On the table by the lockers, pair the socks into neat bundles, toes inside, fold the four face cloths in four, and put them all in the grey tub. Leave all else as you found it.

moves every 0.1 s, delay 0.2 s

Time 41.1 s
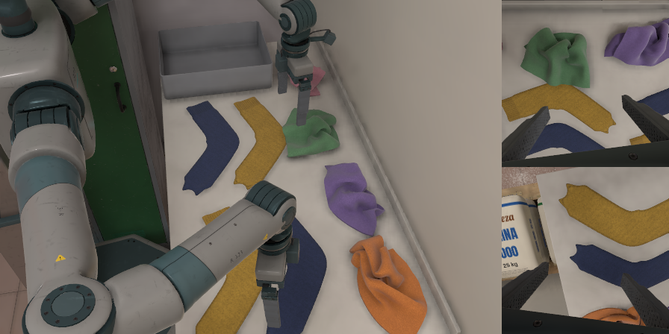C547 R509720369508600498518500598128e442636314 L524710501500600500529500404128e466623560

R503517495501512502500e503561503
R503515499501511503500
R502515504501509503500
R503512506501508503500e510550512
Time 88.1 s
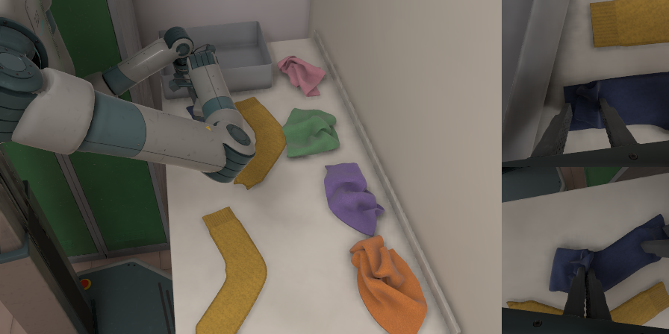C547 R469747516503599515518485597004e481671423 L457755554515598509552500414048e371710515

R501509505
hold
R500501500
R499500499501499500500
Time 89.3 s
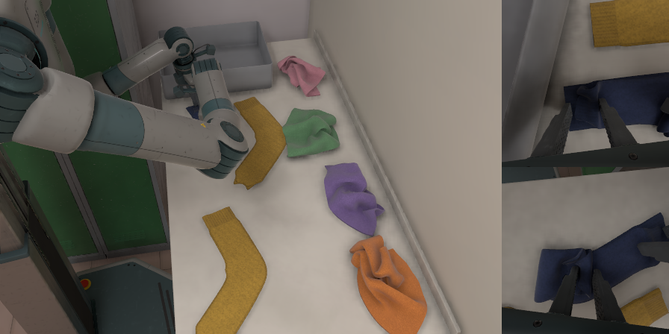C547 R471753521503598517515483597027e479673426 L457755554515598509552500414048e371710515

R502495514
R501491512
R501487510
R501484506
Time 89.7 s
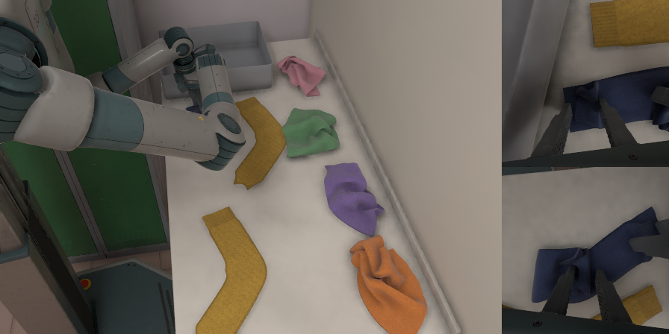C547 R473752525502599517515483597036e477671430 L457755554515598509552500414048e371710515

R500483503e505491505
R499483500e507491502
R499483499
R498482498
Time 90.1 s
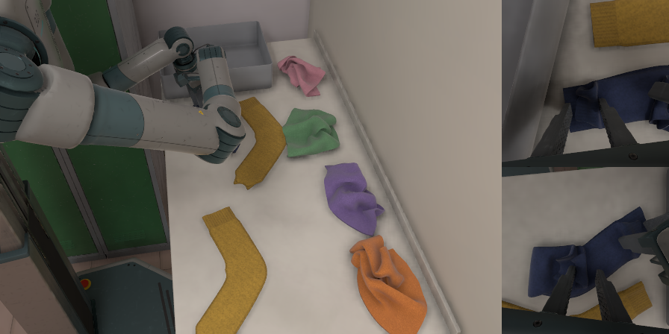C547 R473748528502599517515483597036e478669433 L457755554515598509552500414048e371710515

R497482497
R496482496
R495483495
R496487495
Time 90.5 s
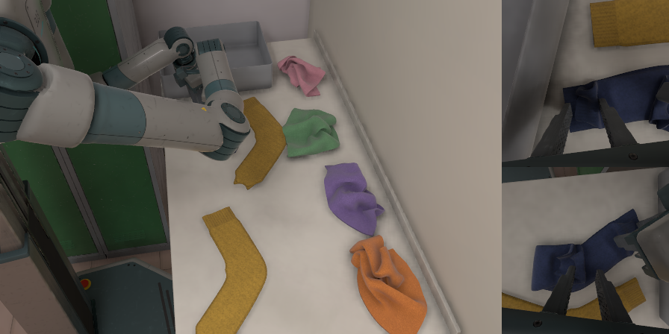C547 R473743528503598517515483597036e480667432 L457755554515598509552500414048e371710515

hold
hold
hold
hold
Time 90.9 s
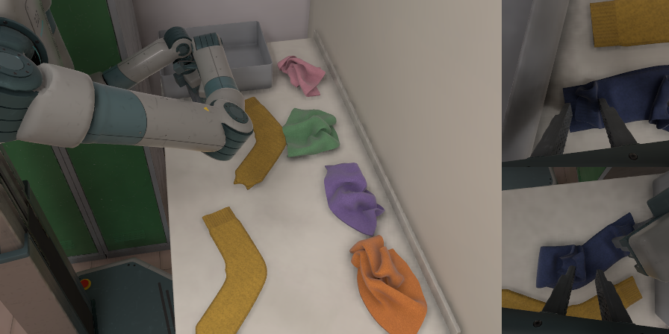C547 R472738527503598517515483597036e482666431 L457755554515598509552500414048e371710515

R499494490498501500500
R498489480495502500505
R498482466492503501500
R496477455489504502508e516491485
R497476447489504502500e519491480
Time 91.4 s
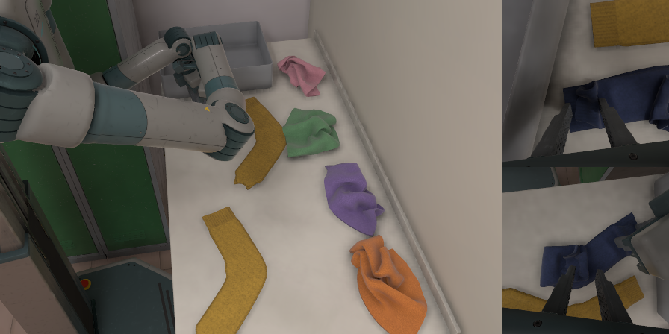C547 R471737525503599515516485598036e483665430 L457755554515598509552500414048e371710515

R498478444490504502500e519493474
R500484442493504501500e518498466
R501489442495504501500
R502493441497504501500
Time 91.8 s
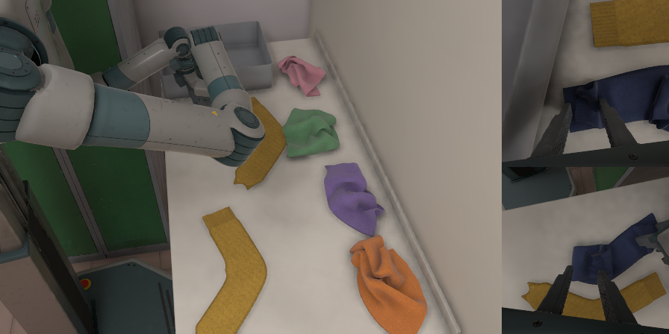C547 R470730509501600504520496598044e488663423 L457755554515598509552500414048e371710515

R502495440498504501500
R502496440499504500500
R503497440499503500500e511502446
R503497441500503500500e510499445
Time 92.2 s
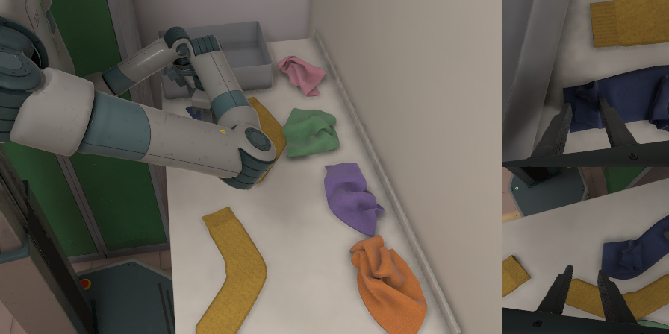C547 R470727491500600501525499597044e493664408 L457755554515598509552500414048e371710515

R504497441499504501500
R505497440499504501500
R505498440499504500500
R506498439500503500500
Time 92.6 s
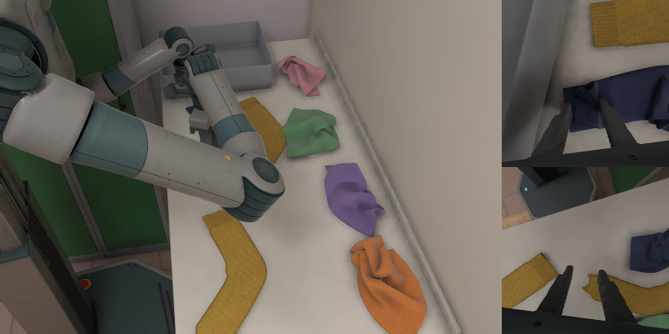C547 R471726469500600501529499596044e496665385 L457755554515598509552500414048e371710515

R507498440500503500500e500491438
R508498439499503500500e499487437
R508498439499503500500e495486437
R509498439499503500500e492483435
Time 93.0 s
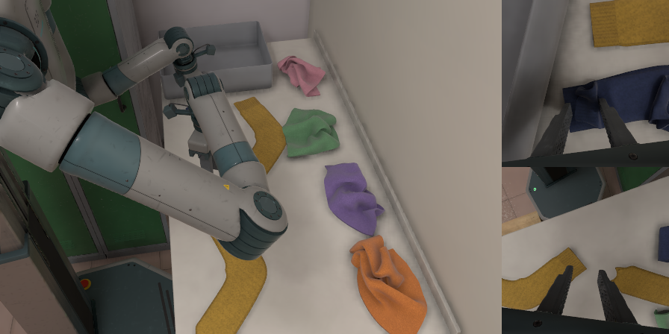C547 R473725451500600501532499595044e495664369 L457755554515598509552500414048e371710515

R509499439500503500500e489480435
R509499443500503500500e487480439
R508499449500503500500
R507499459
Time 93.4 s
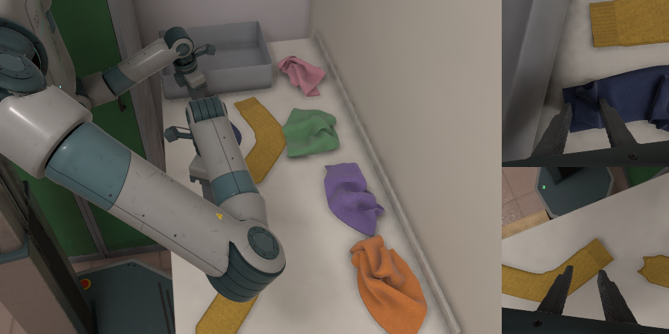C547 R476725431501600500536499593044e492659348 L457755554515598509552500414048e371710515

R506499470499502500500
R503499482
hold
hold
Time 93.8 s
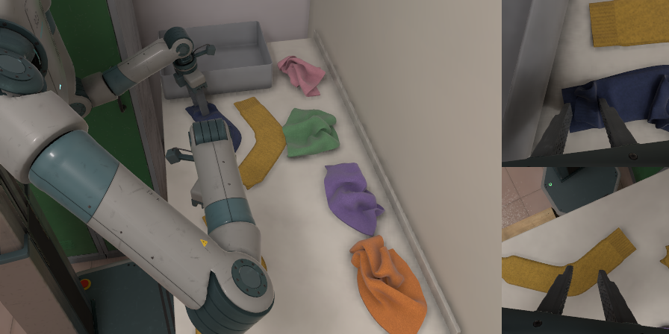C547 R478725416501600501538499592044e487653332 L457755554515598509552500414048e371710515

hold
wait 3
R499500501
hold
hold
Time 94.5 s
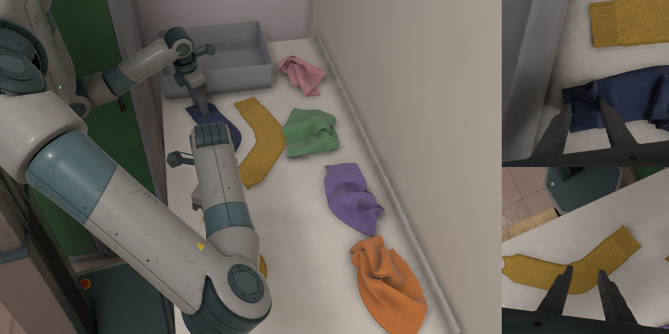C547 R478725414500600500539500592044e486652330 L457755554515598509552500414048e371710515

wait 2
L499500500
L499501500
L499502500
L500502500
L500502500
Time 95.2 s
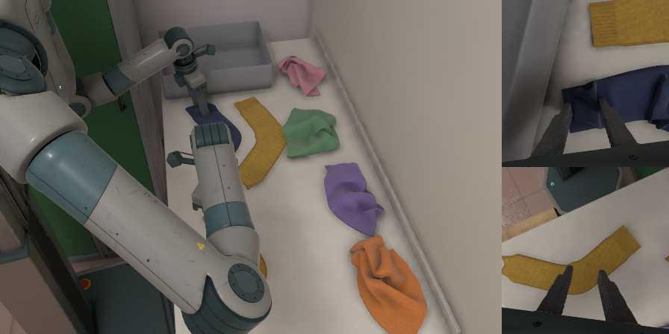C547 R478725414500600500539500592044e487652330 L457755554515598509552500414048e371710515

L500502500500500500493
L500502499
L501501498500500500494
L501501496
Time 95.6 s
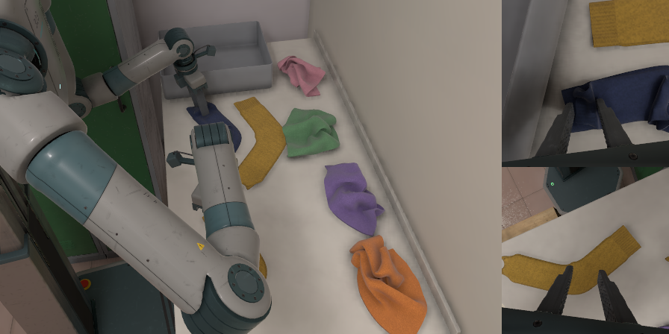C547 R478725414500600500539500592044e487652330 L457755554515598509552500414041e371710515

L502502496500500500493
L502502495
L502502495500500500493
L502502495
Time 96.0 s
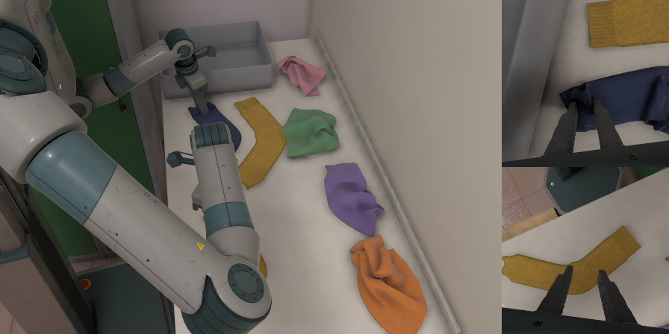C547 R478725414500600500539500592044e487652330 L458755553515598509552500414027e372710515

L502502495500500500493
L502503495
L501503496500500500495
L501503495
